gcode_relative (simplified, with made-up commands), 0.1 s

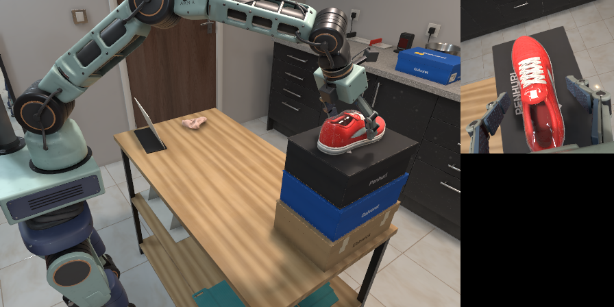R 661 -395 380, 52 0 -85, 1 -100 0, 108. Base. Camera -19 -844 762, 48 70 -53, 83 -56 2

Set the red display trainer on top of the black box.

G91 G1 X-8.5 Y0.4 Z13.5
